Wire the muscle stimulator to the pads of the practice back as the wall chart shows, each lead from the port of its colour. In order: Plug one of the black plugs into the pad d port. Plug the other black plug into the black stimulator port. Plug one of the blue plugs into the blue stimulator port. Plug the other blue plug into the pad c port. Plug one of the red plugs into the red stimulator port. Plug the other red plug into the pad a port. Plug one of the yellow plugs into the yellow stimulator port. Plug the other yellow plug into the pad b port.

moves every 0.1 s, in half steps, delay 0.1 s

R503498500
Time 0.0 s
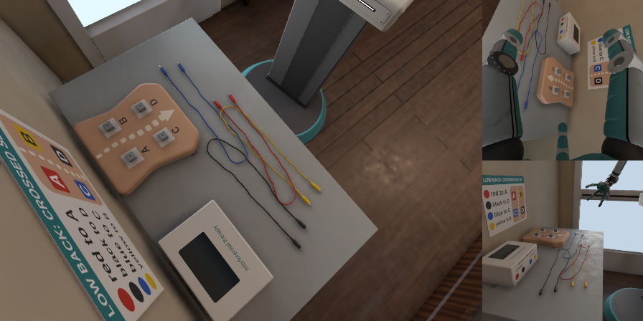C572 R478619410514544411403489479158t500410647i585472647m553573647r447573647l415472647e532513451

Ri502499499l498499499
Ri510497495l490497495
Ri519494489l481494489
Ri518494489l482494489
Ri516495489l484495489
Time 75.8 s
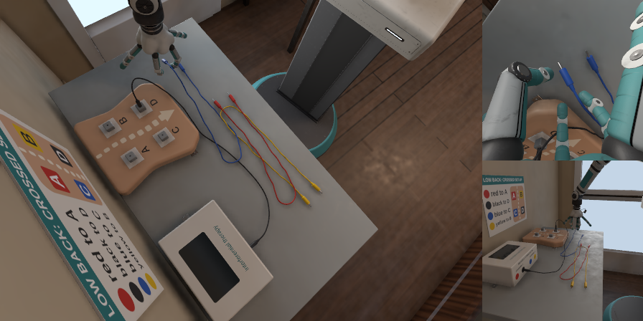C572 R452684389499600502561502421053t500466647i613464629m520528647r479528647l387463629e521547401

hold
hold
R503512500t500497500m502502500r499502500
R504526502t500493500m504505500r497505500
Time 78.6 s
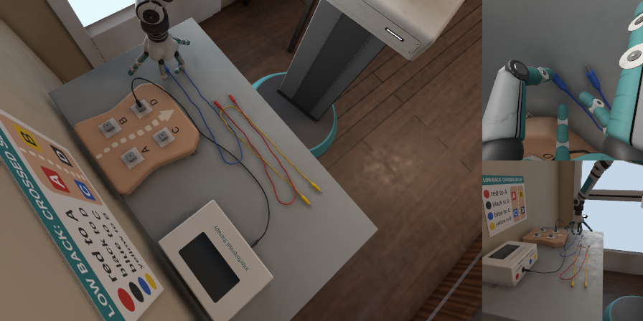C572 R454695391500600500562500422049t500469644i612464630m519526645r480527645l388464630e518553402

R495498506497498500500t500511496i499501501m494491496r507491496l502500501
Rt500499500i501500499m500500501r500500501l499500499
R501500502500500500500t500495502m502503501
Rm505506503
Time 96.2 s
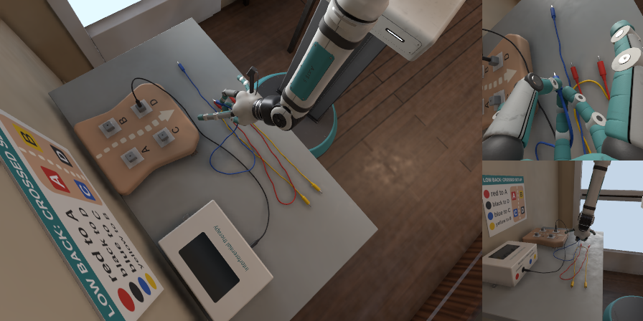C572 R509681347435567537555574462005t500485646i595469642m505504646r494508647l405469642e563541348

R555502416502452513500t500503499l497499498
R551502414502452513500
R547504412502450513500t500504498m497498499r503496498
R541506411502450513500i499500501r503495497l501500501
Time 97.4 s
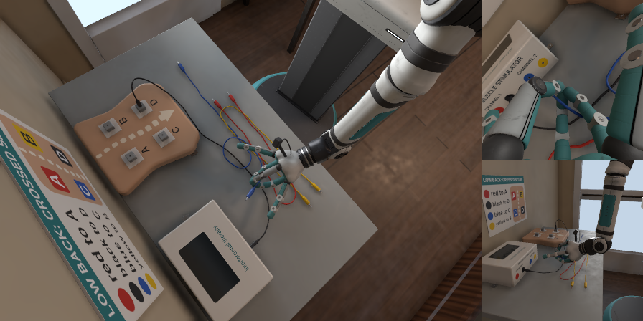C572 R529685291418545464541590518005t500490645i609465632m506507646r492510647l390464632e584557334

hold
R500498503
R499502486501494502500r501499500
R497512435500474507500
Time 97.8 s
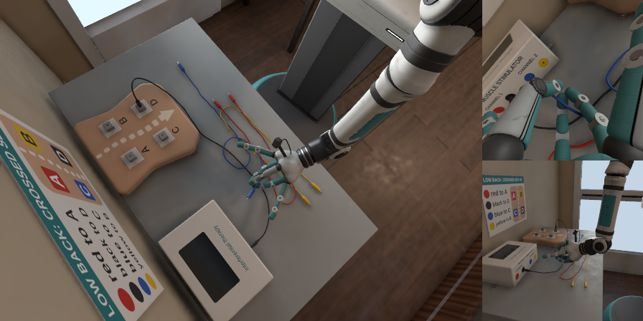C572 R529685291418544463541590518007t500489647i613464629m507509647r492510647l388464630e584557334

R494520400500460510500r502499500
R488520415500472507500
R483516446r501499499
R482512469
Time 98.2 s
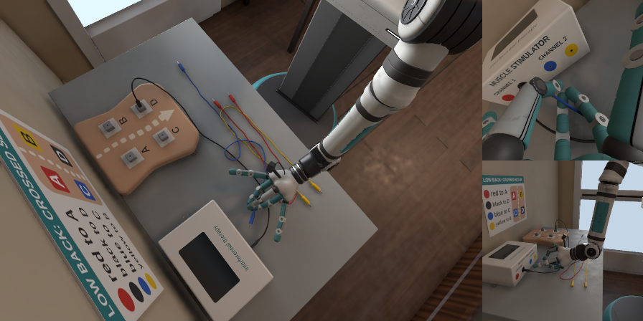C572 R527690271425540448531591526007t500489647i613464629m508509647r493510647l388464629e580566332

R485508483
R491502494
hold
R500496503
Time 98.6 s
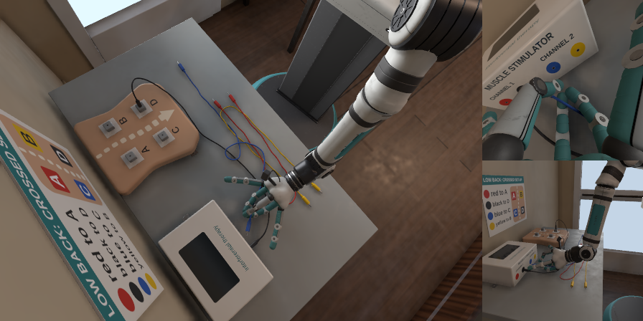C572 R525691269425540448531591526007t500489647i613464629m508509647r493509647l388464629e579569332

hold
R500498503
hold
R498498504
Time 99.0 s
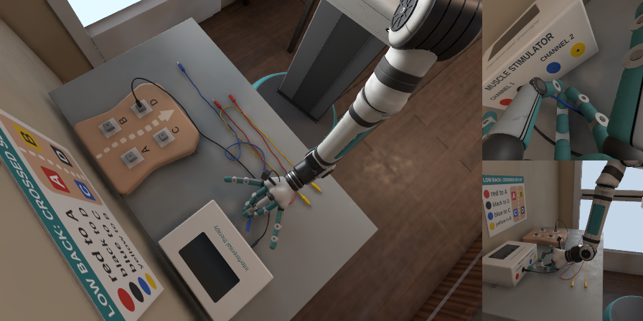C572 R525691269425540448531591526007t500489647i613464629m508509647r493509647l388464629e579568332

hold
hold
hold
R499494508
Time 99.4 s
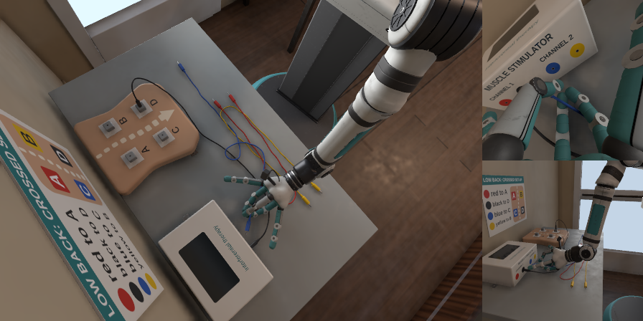C572 R525691269425540448531591526007t500489647i613464629m508509647r493509647l388464629e579568332

R499492516
R498488524502500496500
R497486530506502491500
R495484531508504484500
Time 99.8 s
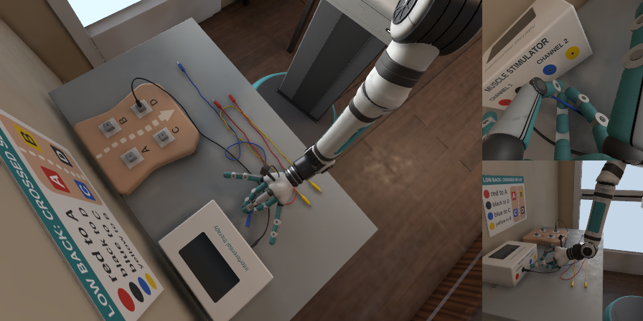C572 R524690273426543448533590527007t500489647i613464629m508509647r493509647l388464629e578566333

R494486529510504480500
R493488527514504478500
R492490526512504476500
R492490526512504476500
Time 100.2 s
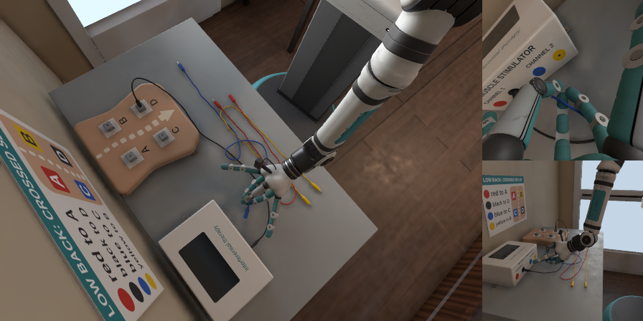C572 R523688278432557455547582533007t500489647i613464629m507509647r493509647l388464629e575556336

R490492527512504476500
R489492525514504475500
R486494525514506475500
R486494525514506478500
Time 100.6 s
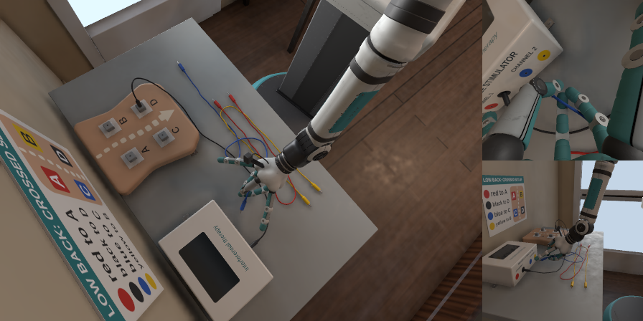C572 R521687284442573463562568539007t500489647i613464629m508509647r493509647l388464629e571547341

R486496525514504478500
R486496525512504476500
R486498525512504476500
R488498521510504480500
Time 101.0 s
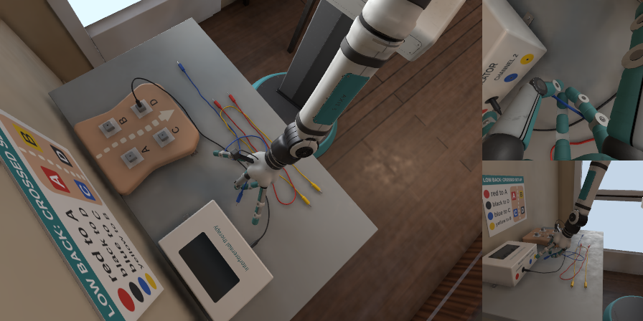C572 R518687289455585473574552542007t500489647i613464629m508509647r493509647l388464629e567542346

R489498515508502484500
R492500513508502487500
R492500516506502488500
R492500516506502488500
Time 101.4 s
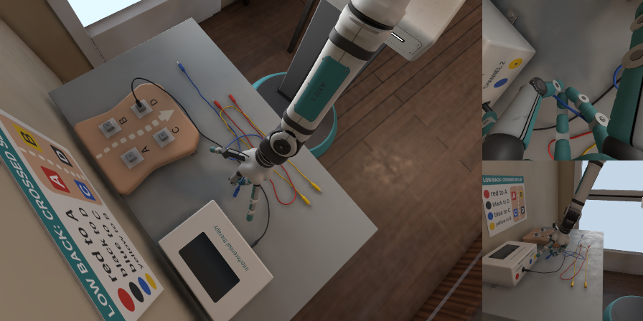C572 R517687292465591480580541544007t500489647i613464629m507509647r493509647l388464629e563541349

R491500514506502488500
R492500513506502488500
R491500514508502487500
R489502518510504483500
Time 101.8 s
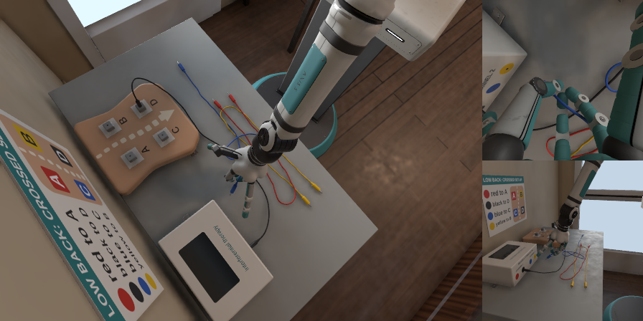C572 R515688295473595484584531544007t500489647i613464629m507509647r493509647l388464629e560541350

R487504519510504480500
R486504518512504479500
R484504519511504477500
R486504518509502479500
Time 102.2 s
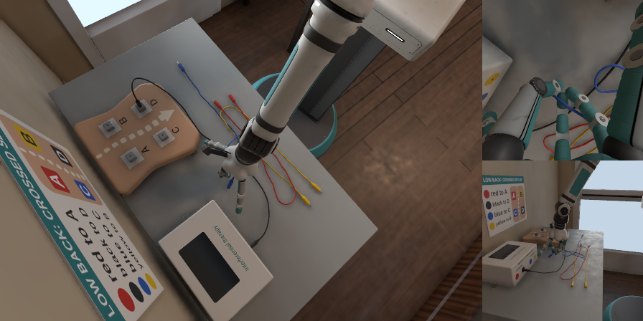C572 R512689298487599493589515543007t500489647i613464629m508509647r493509647l388464629e555543352

R486504515509502481500
R491502511508502487500
R493502510504502492500
R496500505
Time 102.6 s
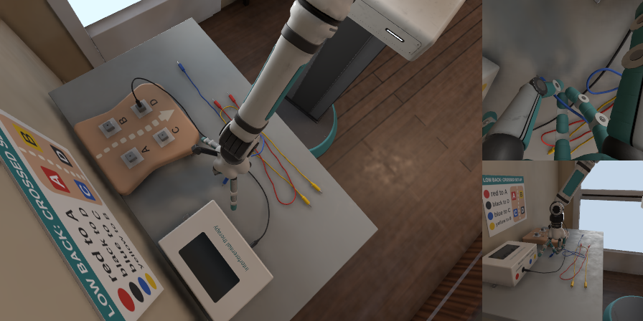C572 R510690301499600500591501542007t500489647i613464629m508509647r493509647l388464629e550548353

R500500503502500499500
hold
hold
hold
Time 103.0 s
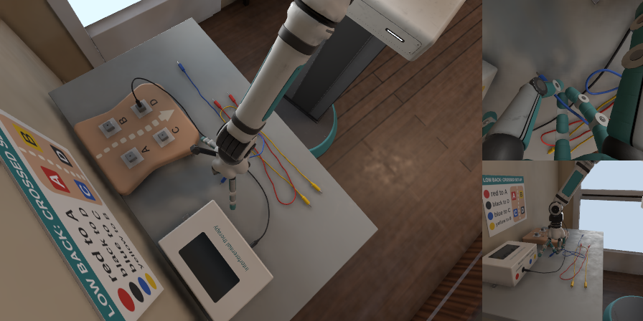C572 R510690301500600501591500542007t500489647i613464629m508509647r493509647l388464629e550549353

hold
hold
hold
R500502503498500501500t500497500m501502500r499502500
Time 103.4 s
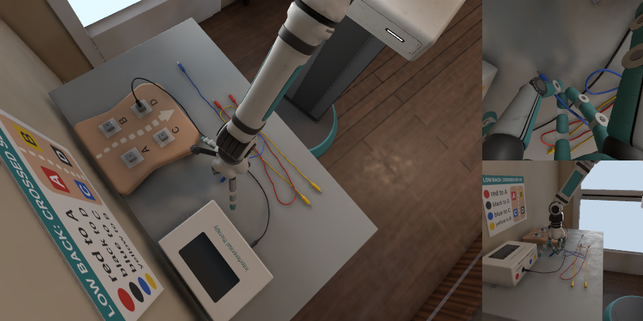C572 R510690301500600501591500542007t500489647i613464629m508509647r493509647l388464629e550549353

R500506503t500494500m503505500r497505500
R501508504t500490500m505508500r495508500
R501508502t500489500m506510500r494509500
R501508502t500489500m507510500r493510500
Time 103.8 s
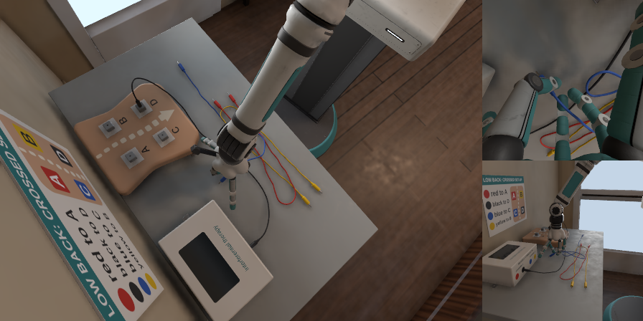C572 R510692302500600500591500542020t500482647i613464629m511514646r490514647l388464629e549550352

R503508500t500489500m507510500r493510500
R503508500t500489500m507510500r493510500
R503506500t500488499m507510500r493510500
R503502500t500488499m507510500r493510500
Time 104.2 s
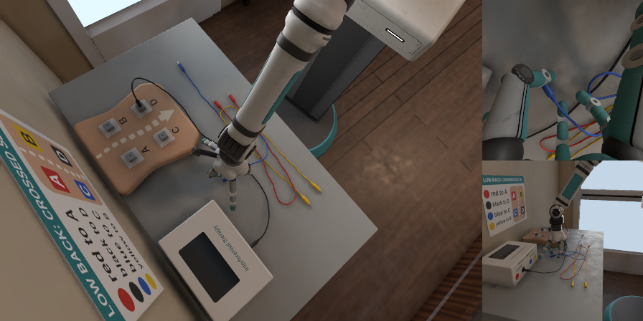C572 R510694301499600500591500542047t500468647i613464629m518525646r482525646l388464629e549551352

R504500499t500488500m507510500r493510500
R506500501t500489500m507510500r493510500
R506500501t500489500m507510500r493510500
R504498499t500492500m506508500r494508500
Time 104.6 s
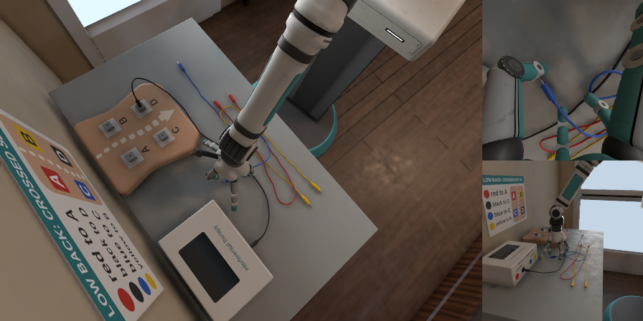C572 R511695301499600500591500542075t500454646i613464629m527537646r473537647l388464629e550552351

R504498499
R504498499r498502500
R504498499
R504498499
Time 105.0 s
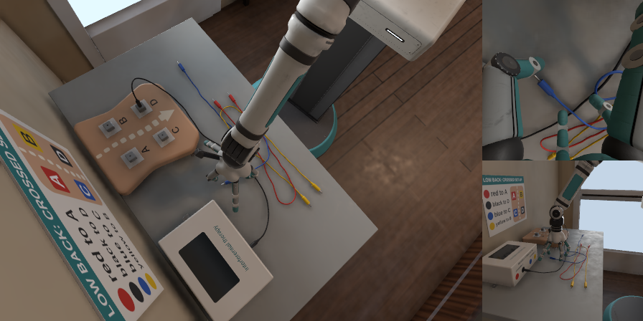C572 R512695300499600500591500542089t500447646i613464629m531543646r469543647l388464629e550552351

R504498499
hold
R500498500
R500498500
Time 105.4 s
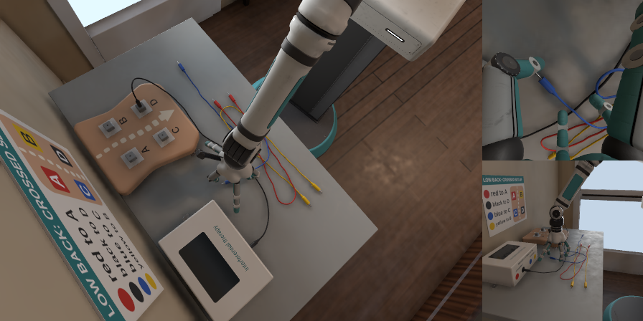C572 R513695300499600500591500542090t500447646i613464629m531543646r469543647l388464629e551552350

hold
R501498502
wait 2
R499496498t500502500m499499500r501499500
R498496494t500505500m497496500r503496500
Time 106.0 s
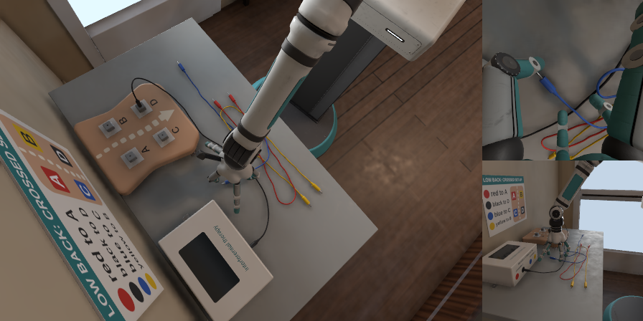C572 R513695299500600500591500542090t500447646i613464629m531543646r469543647l388464629e551552350

R499498491t500508500m495493500r505493500
R499498491499500498500t500510500m494491500r507491500
R499498491t500511500m493491500r507490500
R498498494t500511500m493491500r507491500
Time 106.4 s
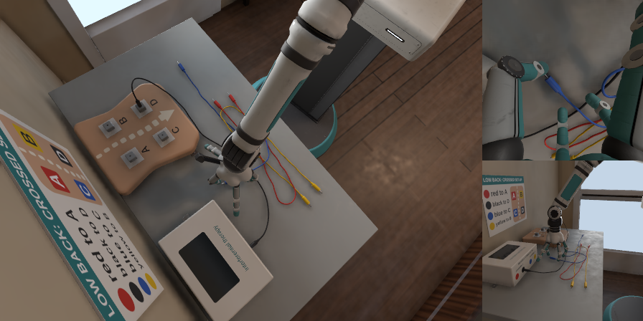C572 R513695297500600500591500542072t500457646i613464629m526536646r474535647l388464629e551553350

R498498494t500504499i499500501m498497499r502497499
R498498494502500499500t500514495i496501504m493489496r508490496l504501504
R500498493t500501500i500499500m499499500r501498500l499500500
R500498493t500500501i500500499r501499500
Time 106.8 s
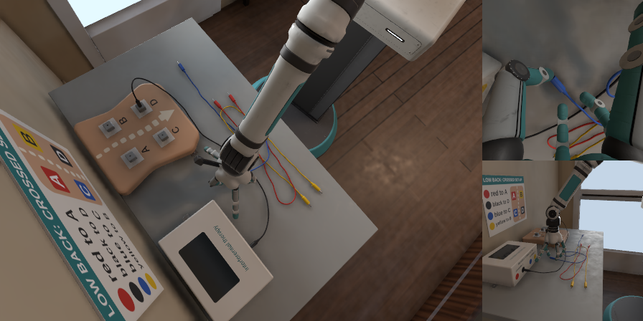C572 R512695295501600501591499542049t500469644i611464631m520527644r481527645l389464630e551554349

Rt500509497i499500500m495493498r505492497l501500501
R498500501t500498501i501500499m501501501r499501501l499499499
Rt500502500i501500499m498498500r501498500
R500502503t500493503i502500499m503504502r497505503
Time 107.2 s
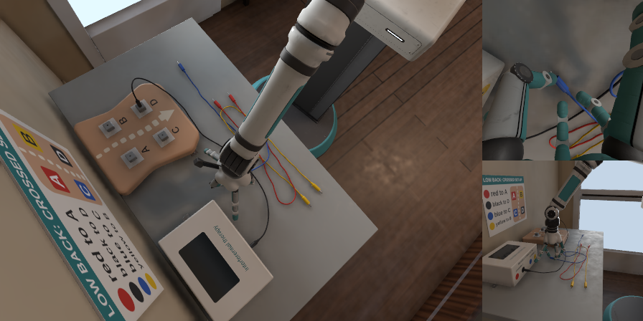C572 R512695294501600501591499542044t500471644i612464630m518525645r483524645l389464631e551555349

R501504502l499500499
R501504502r498503501
R500504503
R500504503l498500498
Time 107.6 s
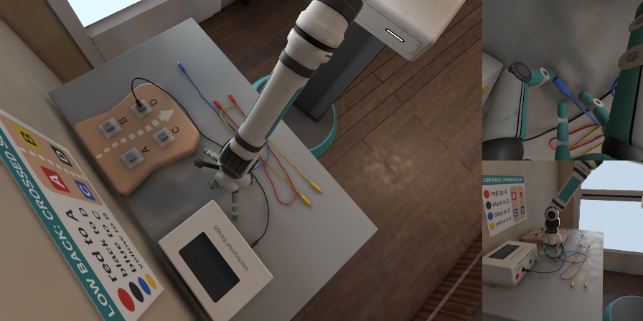C572 R512696294501600501591499542052t500466646i613464629m520528646r480527647l389464631e551556348

R500502503
hold
Rl497499497
Rt500499500
hold
Rl498499498
R500500503
R500502503499502498500
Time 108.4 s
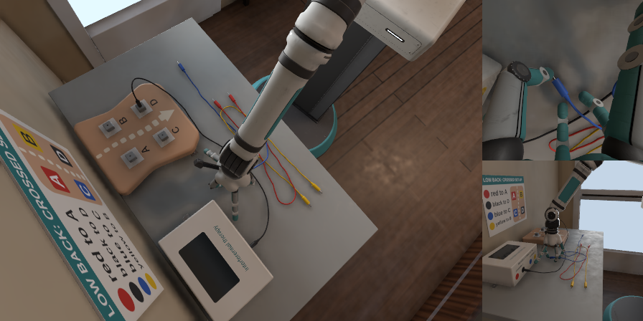C572 R512697294501600501591499542053t500465646i613464629m520528646r480528647l388464630e551557348

R500502503l500500499
hold
hold
Rm495494501r505494501
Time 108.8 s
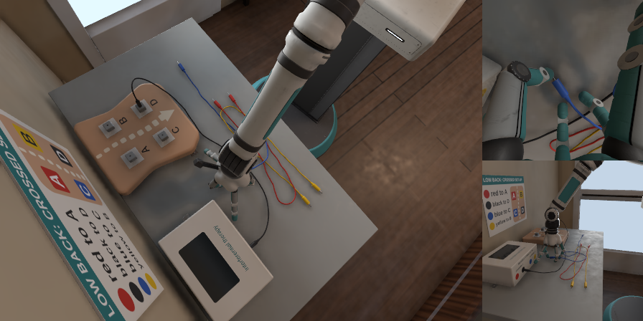C572 R512697294501600500591499541053t500466646i613464629m520528646r480528647l389464631e550557348

hold
Rm496494501r504494501
Rm496493501r504493501
Rm496493501r504493501
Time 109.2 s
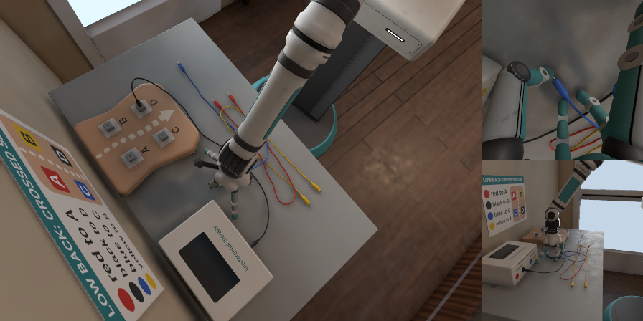C572 R512697294501600500591499541045t500466646i613464629m517523648r483523648l391465633e550557348

Rm496493500r504493500
R500504503m495494500r504493500
Rm495494500r505494500
Rm494494500r505494500
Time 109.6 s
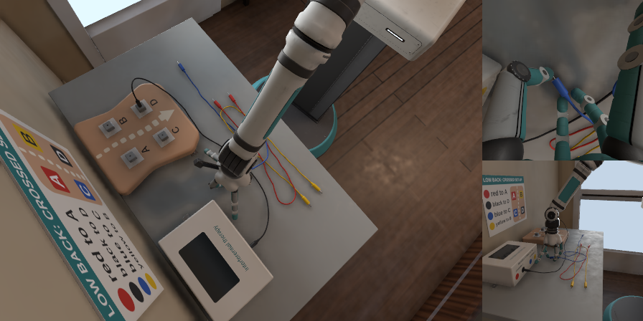C572 R512697294502600500591498541035t500465646i613464629m512516648r487517648l391465633e550557348

hold
Rm494493499r505494499l499500500
Rm494493498r505494499
Rm494492497r506494498
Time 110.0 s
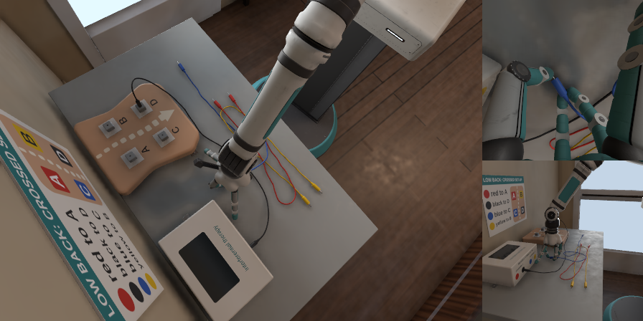C572 R512697294502600500591498541025t500465646i613464629m507511649r491511649l391465633e550557348

Rm492489493r508492496
Rm496495496r510490493
Rm498500498r508493493
Rm498503499r503500497
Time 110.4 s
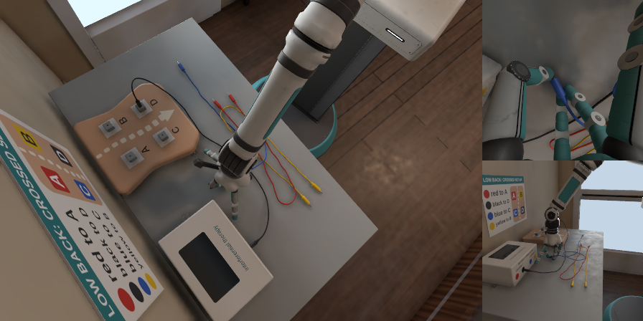C572 R512697294501600500591499541016t500465646i613464629m506503647r494504647l391465632e550557348

Rm497504500r501503500
Rr500503501
hold
Rr501501500
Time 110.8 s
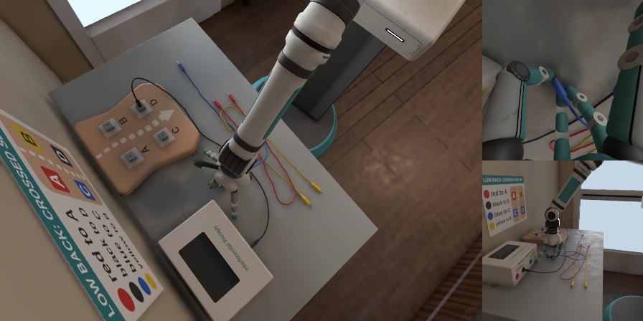C572 R512697294501600500591499541018t500465646i613464629m507506647r494505647l391465632e550557348

R501500502502498496500
R500498503504498495500
R500498503505500494500
R500498503504500492500
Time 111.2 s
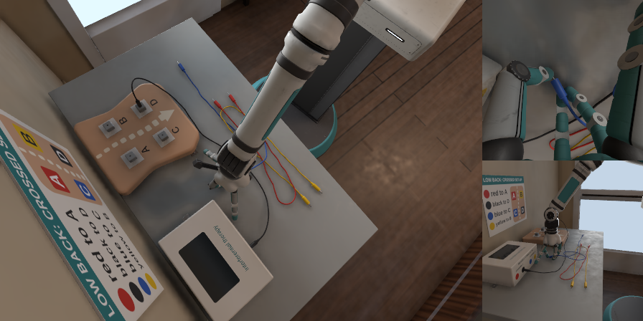C572 R512697294503600501591497542019t500465646i613464629m506507647r494506647l391465632e550558348

R500498503503500493500
R500498503501500494500
hold
R501500504502500499500
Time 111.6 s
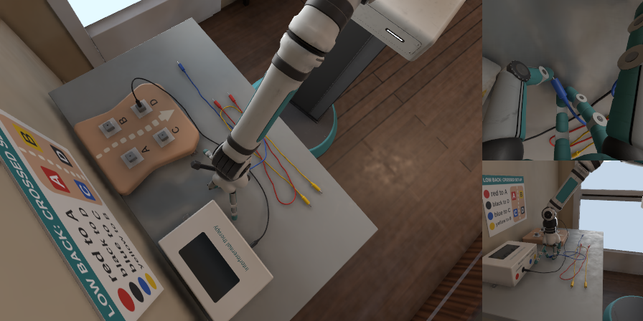C572 R512696294507600503590492542019t500465646i613464629m506507647r494506647l391465632e549559348

hold
hold
hold
hold
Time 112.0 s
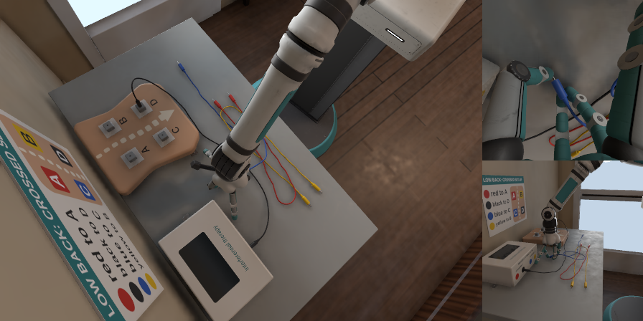C572 R512697294507600504590492542019t500465646i613464629m506507647r494507647l391465632e549560348

R501498502496500508500
R502498503490502517500
R504496505488500524500
R504494505488500528500
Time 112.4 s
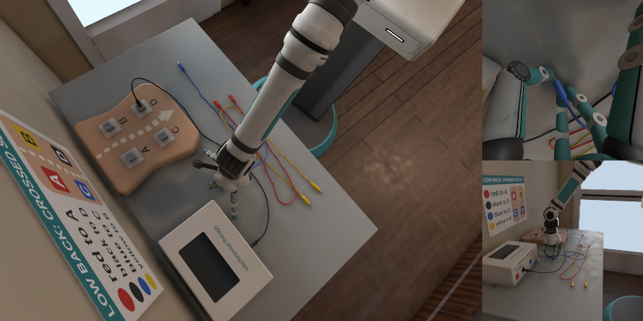C572 R512697294501600501591499541019t500465646i613464629m506507647r494507647l391465632e551557348

R505494504488500528500
R505496504487500527500
R504496502489500523500
R504498502490500517500
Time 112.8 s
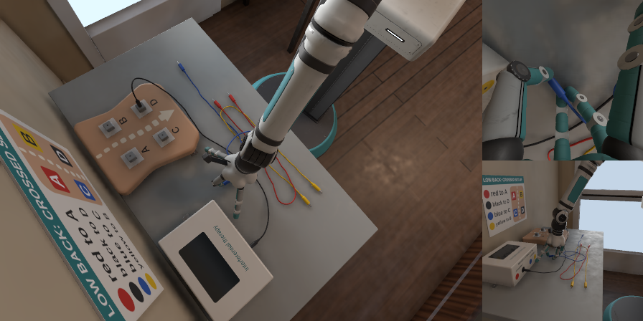C572 R512696294481598491589521541020t500465646i613464629m506507647r493507647l391465632e555550348

R504498502492500516500
R502498503493500515500
R502498503495500514500
R502498503495500514500
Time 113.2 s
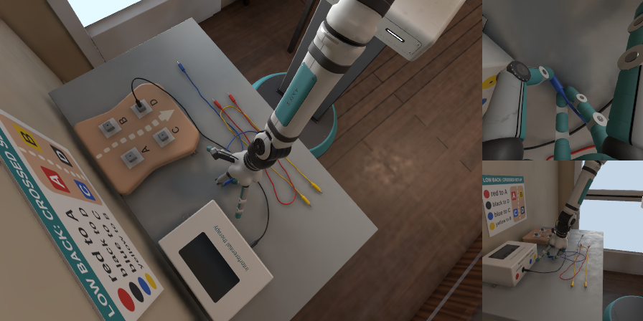C572 R513696294469594486585534539019t500465646i613464629m506507647r494507647l391465632e558548347

R502498503493500515500
R502498506492500516500
R502498506493502517500
R502498503491502519500
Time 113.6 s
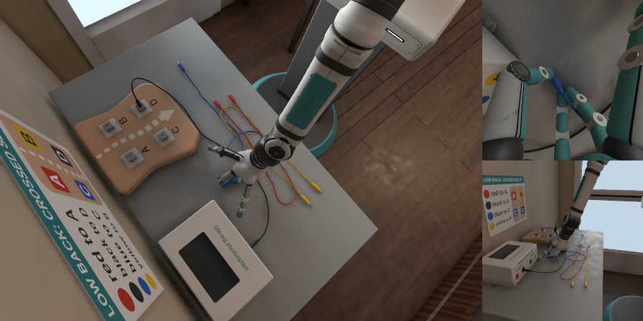C572 R513696295459589481581545537019t500465646i613464629m506507647r494507647l391465632e560548346

R504500502488500524500
R505500504485500531500
R507500503485500533500
R504500502487500529500
